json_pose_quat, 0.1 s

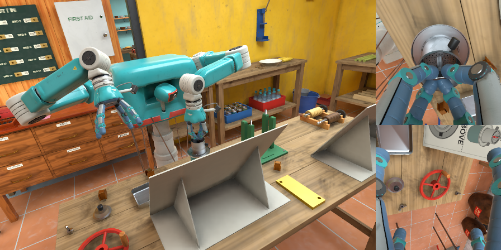R 474 -280 1094, 47 0 -88, 69 -62 37, 126, tips 0 -73 123, 72 0 123, 0 72 123, -72 0 123. L 439 2 948, -1 0 -100, 92 38 -1, 8, tips 0 14 121, 9 0 123, 0 -8 123, -6 0 122. Base. Camera 1095 -339 1358, -82 38 -43, 47 88 -11
{"right": {"position": [0.474, -0.280, 1.094], "rotation": [0.104, 0.873, 0.424, 0.218], "gripper": 0.126, "thumb": [0.000, -0.073, 0.123], "index": [0.072, 0.000, 0.123], "middle": [0.000, 0.072, 0.123], "ring": [-0.072, 0.000, 0.123]}, "left": {"position": [0.439, 0.002, 0.948], "rotation": [0.005, -0.555, -0.832, 0.001], "gripper": 0.008, "thumb": [0.000, 0.014, 0.121], "index": [0.009, 0.000, 0.123], "middle": [0.000, -0.008, 0.123], "ring": [-0.006, 0.000, 0.122]}, "base": [0.000, 0.000, 0.000]}

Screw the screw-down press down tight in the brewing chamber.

{"left": {"position": [0.439, 0.002, 0.945], "gripper": 0.000, "thumb": [0.000, 0.004, 0.116], "index": [-0.015, 0.000, 0.107], "middle": [0.000, 0.015, 0.107], "ring": [0.015, 0.000, 0.107]}}
